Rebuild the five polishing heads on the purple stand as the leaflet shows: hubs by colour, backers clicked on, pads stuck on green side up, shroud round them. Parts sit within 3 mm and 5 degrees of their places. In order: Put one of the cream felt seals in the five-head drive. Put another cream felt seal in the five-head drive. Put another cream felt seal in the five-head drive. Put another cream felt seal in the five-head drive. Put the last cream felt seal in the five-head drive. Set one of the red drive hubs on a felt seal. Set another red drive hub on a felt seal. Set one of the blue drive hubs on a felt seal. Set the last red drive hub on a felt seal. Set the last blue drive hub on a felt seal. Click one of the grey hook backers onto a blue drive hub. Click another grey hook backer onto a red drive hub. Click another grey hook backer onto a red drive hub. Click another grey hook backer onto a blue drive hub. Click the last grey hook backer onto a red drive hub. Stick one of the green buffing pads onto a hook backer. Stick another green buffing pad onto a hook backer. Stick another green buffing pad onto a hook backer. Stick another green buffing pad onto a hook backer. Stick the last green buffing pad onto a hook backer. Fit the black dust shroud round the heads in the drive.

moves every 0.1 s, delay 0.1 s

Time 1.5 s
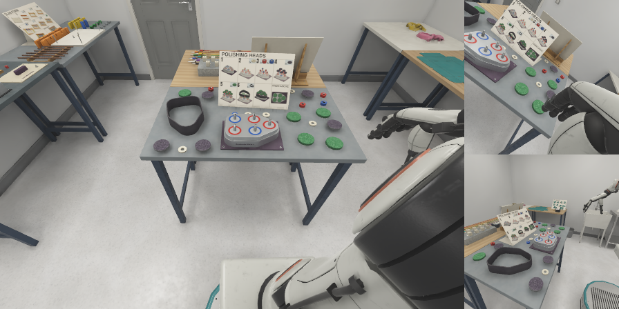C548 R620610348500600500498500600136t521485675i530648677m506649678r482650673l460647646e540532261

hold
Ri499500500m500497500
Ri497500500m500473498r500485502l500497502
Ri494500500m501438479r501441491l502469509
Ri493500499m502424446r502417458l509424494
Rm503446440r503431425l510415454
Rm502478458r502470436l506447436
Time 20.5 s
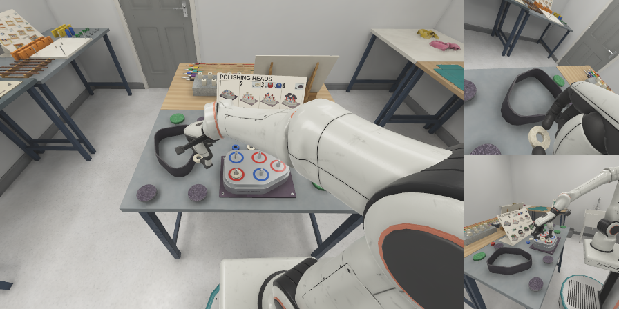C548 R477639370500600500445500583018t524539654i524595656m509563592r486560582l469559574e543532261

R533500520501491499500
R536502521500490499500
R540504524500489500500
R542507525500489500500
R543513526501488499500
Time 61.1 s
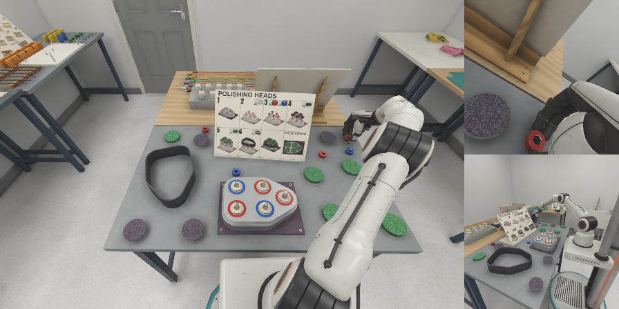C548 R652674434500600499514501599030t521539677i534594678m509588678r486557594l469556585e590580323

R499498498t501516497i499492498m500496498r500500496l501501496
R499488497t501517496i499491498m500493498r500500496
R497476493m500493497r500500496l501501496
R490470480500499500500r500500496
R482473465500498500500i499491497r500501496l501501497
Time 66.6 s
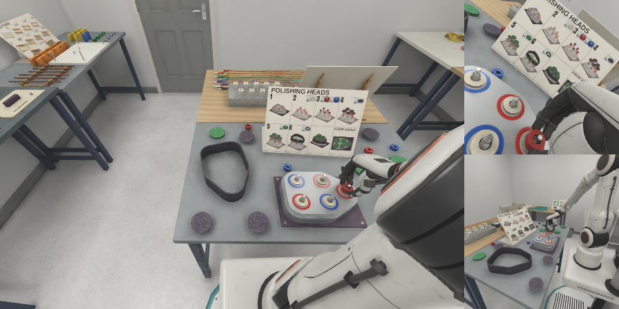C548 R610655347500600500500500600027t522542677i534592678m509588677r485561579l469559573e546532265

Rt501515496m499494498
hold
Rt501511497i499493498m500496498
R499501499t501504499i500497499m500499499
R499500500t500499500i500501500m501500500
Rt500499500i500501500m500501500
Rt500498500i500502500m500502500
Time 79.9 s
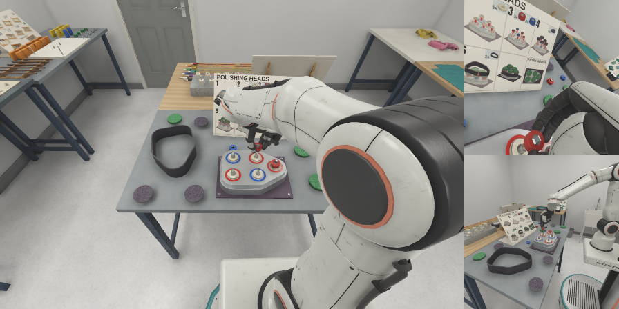C548 R531642388500600500579500562025t521541676i533591678m509584678r486561579l469559573e538533275

R503512499500503500500
R502515499500502500500
R501514499
R501514499500501500500
R501514499
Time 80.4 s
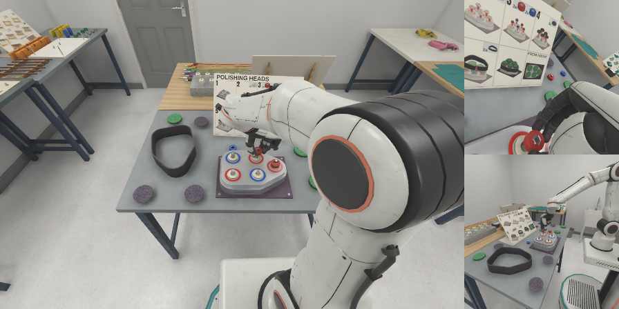C548 R532649388500600500581500559025t521541676i533591678m509584678r486561579l469559573e537534278

R501513499
R501513499
R501509499
hold
hold
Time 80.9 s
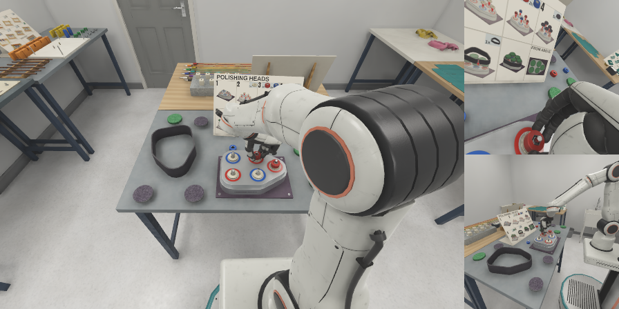C548 R531654388500600500581500559025t521540676i533590677m508583678r486561579l469559573e535534282

R502500499t500507498i499496499m500499499
R502499499t499500500i500499500m500499500
Rt500499500i500501500m500501500
Rt500499500i500502500m500502500
Rt500499500i500503500m500503500
R501497499t500498500i500503500m500504500
R502487500t501493500i500508500m500512500r500498505l501498503
R506476503t501494500i500506500m500513500l501497505
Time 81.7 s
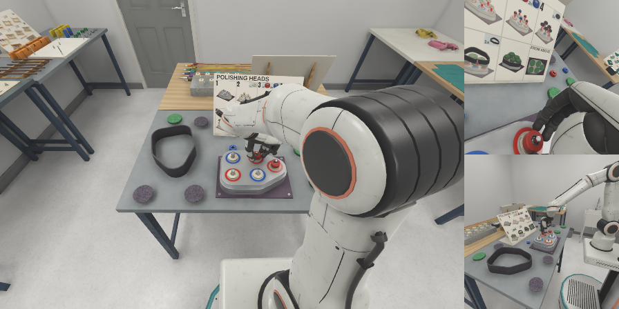C548 R532653388500600500581500559033t520537676i533594678m509588677r486561580l469559573e535534281

R519474510500499500500t501498500i500503500r500497510l501497508
R534477518
R543483523500499500500r499500505l500500504
R545489525500499500500r500500503l500500503
R546492525501498500500i500501500r500500503
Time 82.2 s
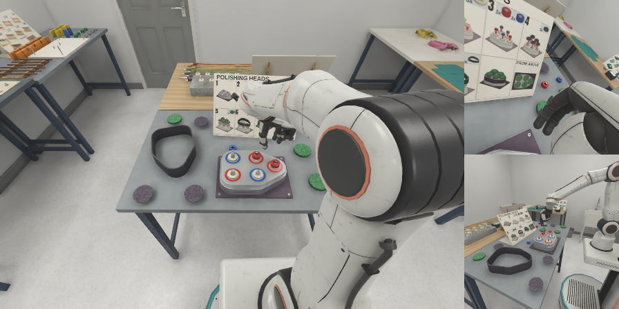C548 R547642396500600499580501560045t521533676i533599678m509600678r486558591l469556582e539534280

R547494525l501500502
R548498526
R547502526501499499500
R546507525501498499500
R546511524r500499501
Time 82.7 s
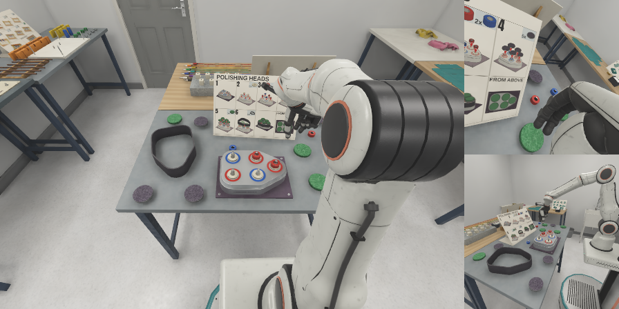C548 R572641410499600499578501562045t521533676i533600678m509600678r486558593l470556584e543536290

R545513524502499499500
R544513524502499499500
R545514525
R545514525501499499500
R545514524
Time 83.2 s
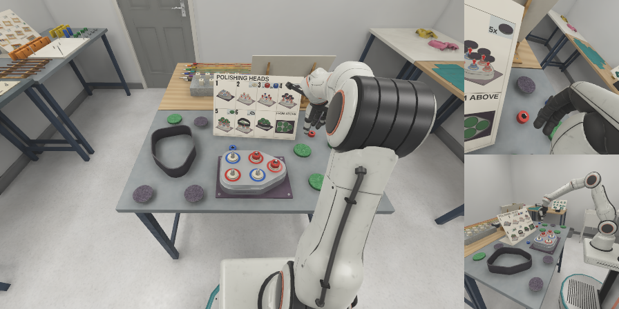C548 R597649424499600499577502564045t521533676i533600678m509600678r486557594l470556584e551544305

R545513524502499499500
R545514525502499499500
R544514525502499499500
R544514525502498499500
R544513525
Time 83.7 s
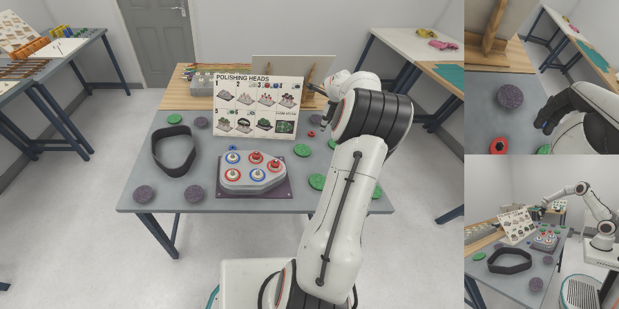C549 R622656437499600499575502566045t521533676i533600678m509600678r486557594l470556584e563557320

R543514524
R540514522502499499500
R530514517
R520512511
R508508506501500499500
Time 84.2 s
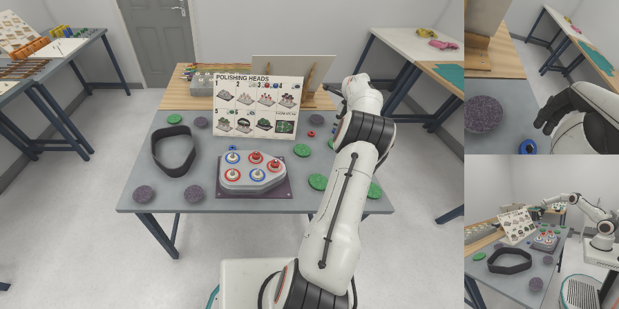C549 R642664448499600499574501567045t521533676i533600678m509600678r486557594l470556584e575577331

R502502502
R499499500
hold
hold
hold
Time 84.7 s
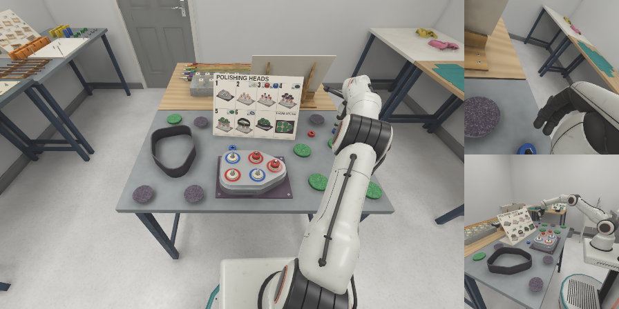C549 R644665450500600500574500567045t521533676i533600678m509600678r486557594l470556584e577581333

R498499499
R497498499
hold
hold
hold
R497501493
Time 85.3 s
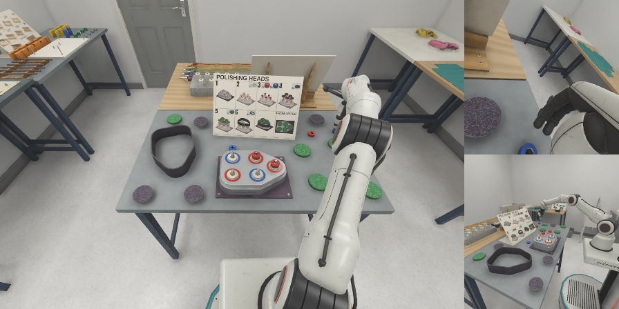C549 R643665450500600500574500567045t521533676i533600678m509600678r486557594l470556584e576580333

R496504487
R497510490
R499516496
R499518499
R499514499
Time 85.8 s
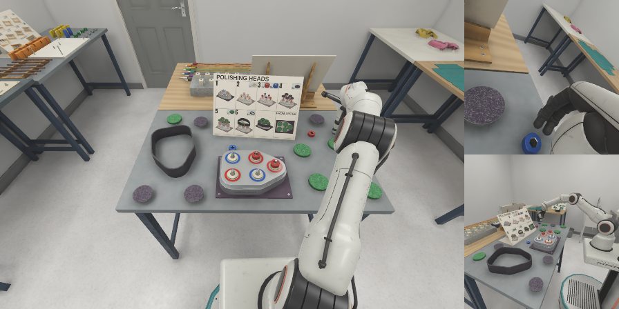C549 R642671447500600500574500567045t521533676i533600678m509600678r486557594l470556584e576578331

R499506499
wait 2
R500500499t500505500i500497500m500496500
R500501499
Ri500497500m500496500
Rt500505500i500497500m500496500
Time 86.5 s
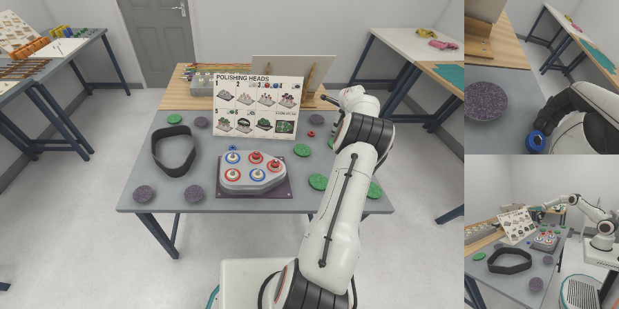C548 R642674447500600500574501567041t521535677i533598678m509597678r486557594l470556584e576579332

Rt500505500i500497501m500496501
Rt500505500i500497501m500496501
Rt500506500i500496500m500495500
Rt500505500i500494500m500494500
Rt500500499i500499500m500494500
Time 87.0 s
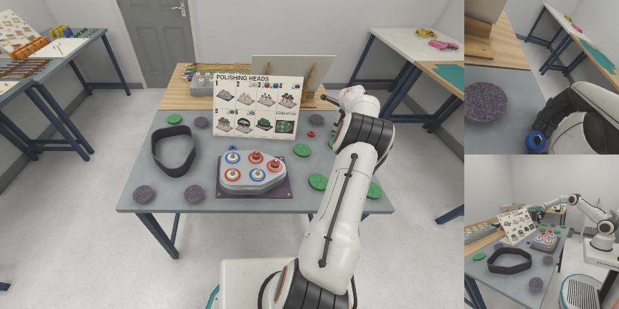C548 R642674447500600500574500567031t521540677i533594678m508590678r486557594l470556584e576579332

Rt500504499i500498499m500499499
R499500498t501511497i499496498m500498498r500501497l500500498
R496489497t501517496i499494498m500496497r500500496l501500496
R492477496t501517496i499493498m500494497r500500496
R477471490500501499500i499492498m500493497r500500496l501501496
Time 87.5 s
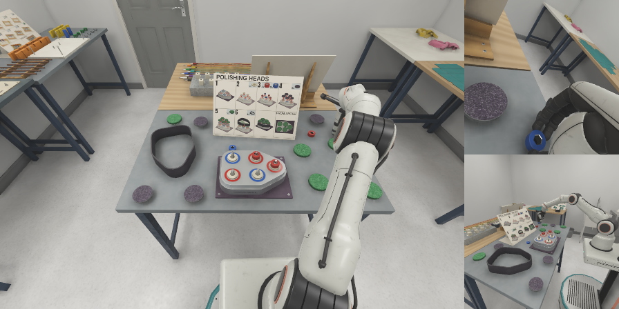C549 R641671446500600500574500567027t521542676i534592678m509588678r486557591l470556581e576578331

R461476482500503500500t501510498i499494499m500495499r500500496l501501496
R452482479500503500500t501512497i499493498m500495498r500500496
R449487477499503500500t501513497i499492498m500494498r500501496l500501497
R449490477499503500500t501515496m500493497r500501496l500501497
R449491478499503501500r499501496l500501497
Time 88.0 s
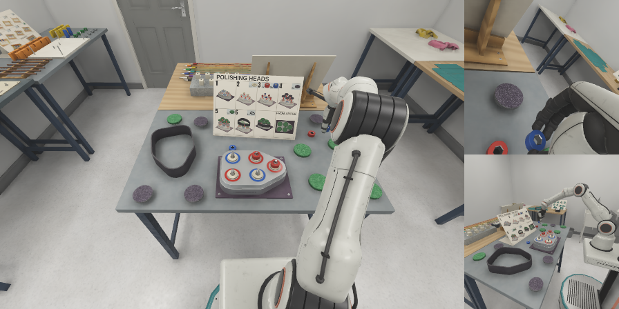C548 R620661437501600501577499564027t521542677i534592678m509588678r486557585l470558576e564560322

R449490477498503501500r499501497l500501497
R448490477498504501500r499501497
R449490477499504501500
R448491476499503501500t502515496r500502499l500501499
R450491477498503501500
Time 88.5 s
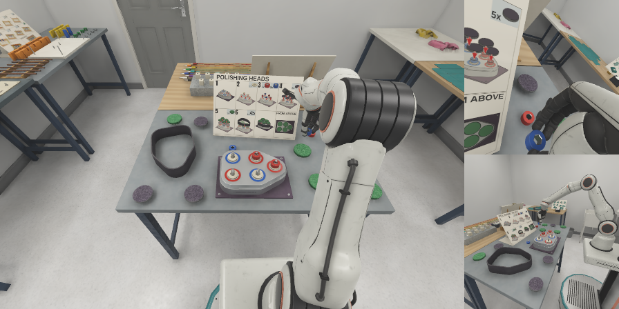C548 R592656425501600502581498558027t521542676i534592678m509588678r486558580l469559573e552547310

R449490477498503501500
R450490478498503500500r499502499
R449490477498503501500
R448491477499503501500
R449491477499503501500
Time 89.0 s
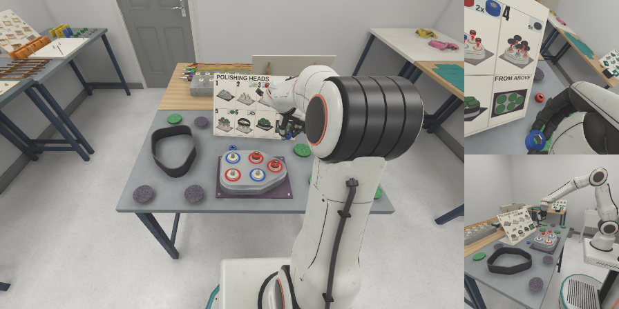C548 R565650413501600501585499553027t522542676i534592678m509588678r485561579l469560572e542540299

R449490477498503501500
R450490477498503501500
R450491477499503501500
R449491477499503501500
R449491477498504501500
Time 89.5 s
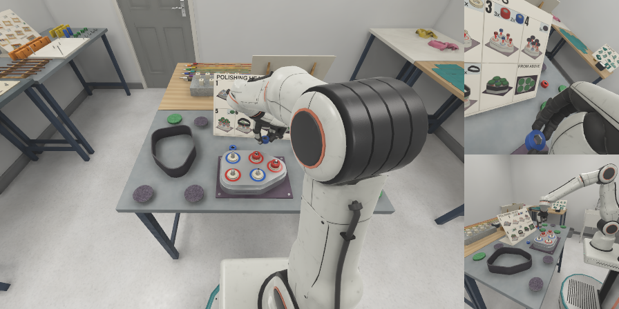C548 R537645402501600502588498548027t522542676i534592678m509588678r485561579l469560572e535537291

R449492477498504501500
R450495478499503501500
R453498479499502501500
R463501483498502501500
R474503488
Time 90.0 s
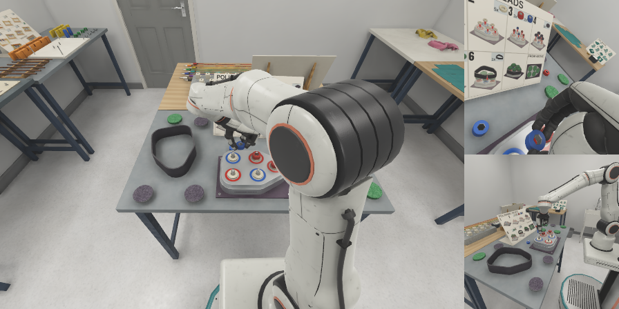C548 R511643390501600501591498542027t522542676i534592678m509588678r485561579l469560572e528537288

R487503494
hold
R501499499500500501500t501512497m500495498
Rt501510498i499494499m500496499
R501499499500500501500
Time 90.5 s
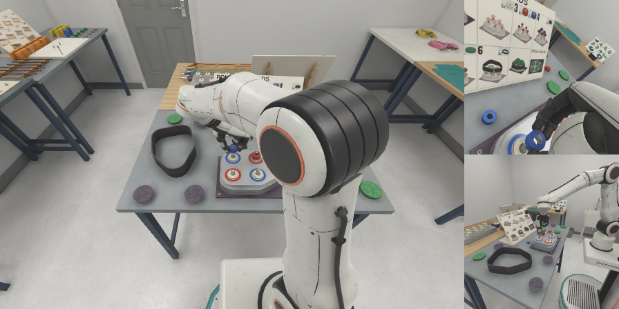C548 R506644388501600500591499542027t522542676i534592678m509588678r485561579l469560572e526538289

hold
R501501499
R500506499500502500500
R500513499
R500515500500501500500
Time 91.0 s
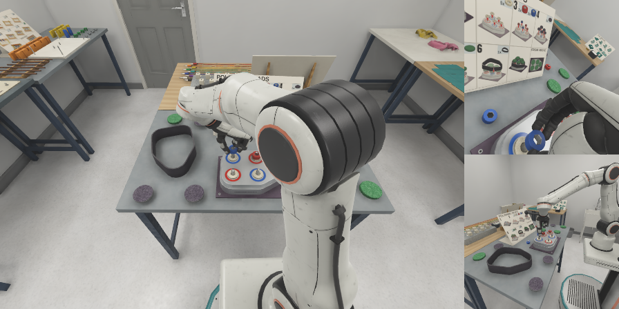C548 R506646388500600500592500540028t522541677i534592678m509589678r485561579l469560572e526538289

R501516499
R501515499
R501513499
R501508499
hold
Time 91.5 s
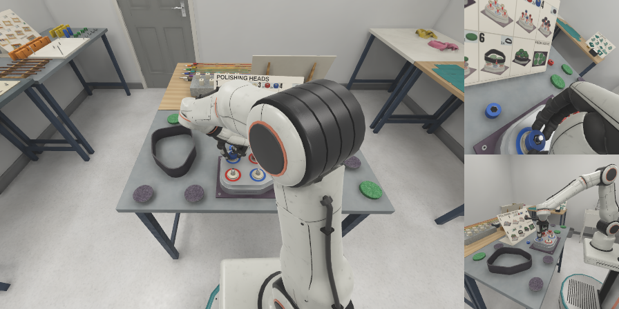C548 R506654388500600500592500540028t521542677i534592678m509588678r485561579l469560572e523540293

Rt501511497i499493498
Rt502513497m499494498
Rt501510497i499494498m500495498
R501500499t500503500i500498500m500499500
Rt500499500i500501500m500501500
Rt500499500i500502500m500502500
Rt500498500i500502500m500502500
Rt500498500i500503500m500503500
R501497499t500495500i500505500m500508500r500499502l500499502
R502486500t500494500i500505500m500512500
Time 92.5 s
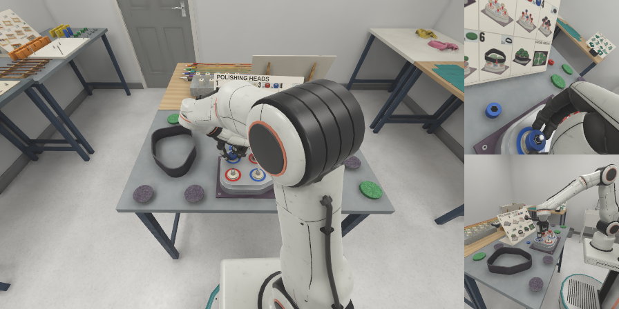C548 R506654388500600500592500540032t521539677i534595678m509590678r485561579l469560572e523540293

R505474502m500508500r500497508l500498506
R517468508500499500500m500503500r500498505l502497508
R531471515500498500500m500499500r501496506l501498505
R541481522500497501500r501498505l501500502
R546493525500497500500l500500502
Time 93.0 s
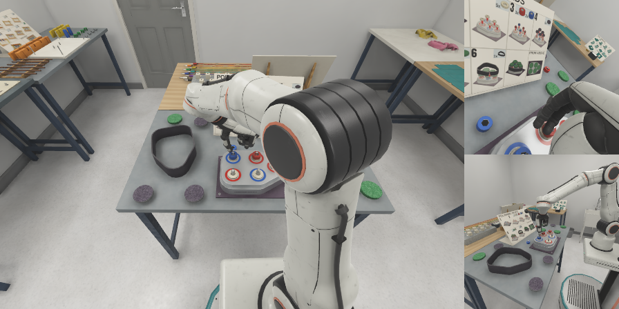C548 R513643392500600500591500541046t521533677i534600678m509600678r486557587l469556580e528537289

R548504525500497500500r500500503
R547509525501497500500r499501502l500500502
R548511525501497499500r499501502l501500502
R547512524501497499500r500501502
R546513524502497499500
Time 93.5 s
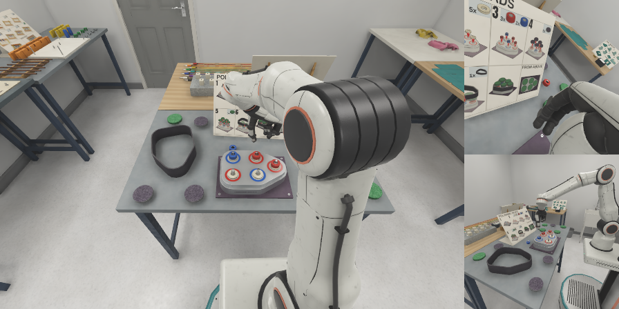C548 R538644406499600499588501547046t521533677i534600678m509600678r486556592l469556583e534538294

R546512524502497499500l500499501
R546512524502497499500
R547512525501497499500
R547512525501497499500
R546512524502497500500
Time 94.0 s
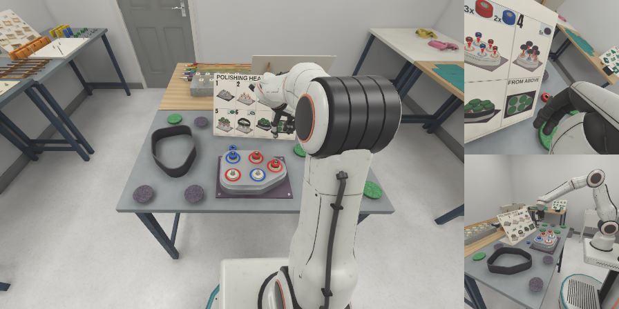C548 R563651420499600499585501552046t521533677i534600678m509600678r486557594l469555584e540543305

R547513525502497500500
R546512525502497499500
R546512525502497499500
R546513525502497499500
R544513524501497499500
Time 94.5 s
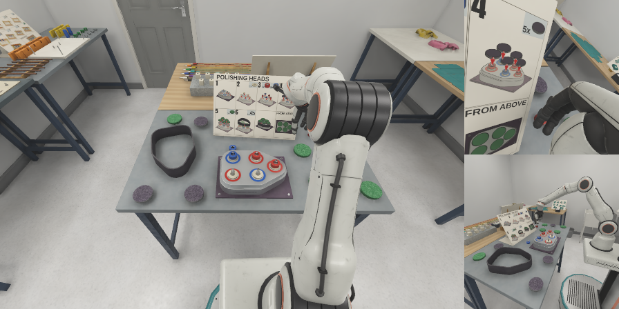C548 R589658433499600499582501557046t521533677i534600678m509600678r486557594l469555584e550552317

R541513522501498499500
R533513518502498499500
R521512512
R509506505
R501502501
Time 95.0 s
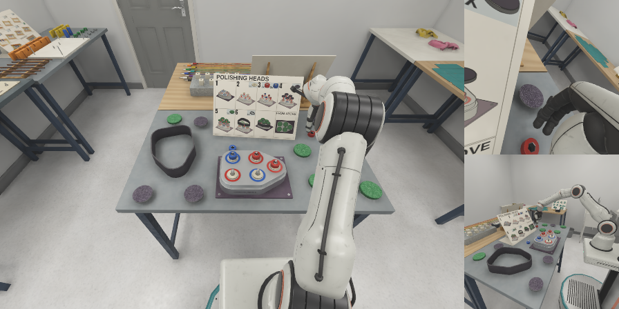C549 R608665444499600499579501561046t521533677i534600678m509600678r486557594l469555584e559563327

hold
hold
R499509495
R500517491
R500520492
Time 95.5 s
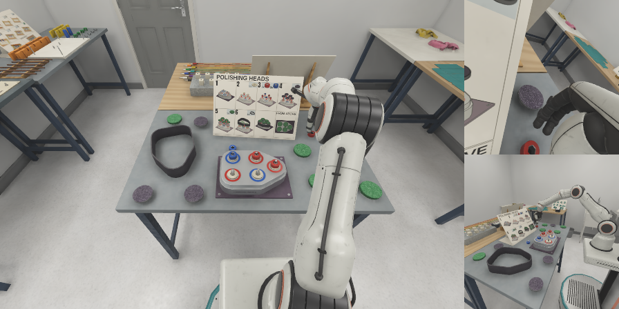C549 R608667444500600500580500561046t521533677i534600678m509600678r486557594l469555584e559563327

R500517497
R500510499
hold
Rt501501500
Ri499500500
Rt501503500i499496500m500498500
